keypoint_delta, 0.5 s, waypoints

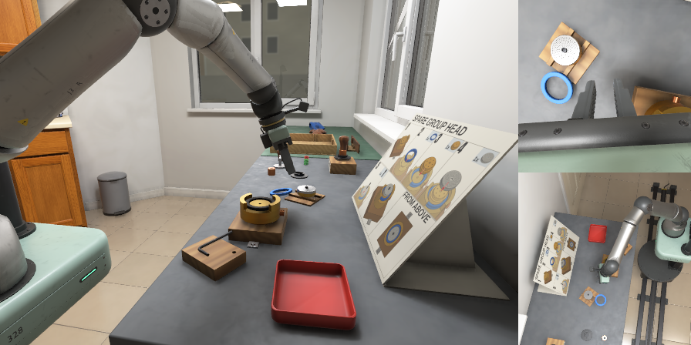R 83 205 750, 35 94 3, 8 0 -100, 23. Base. Camera 326, 0 28 96, 100 0 0

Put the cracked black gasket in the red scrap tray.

R431512424509502474485501476 B500500500
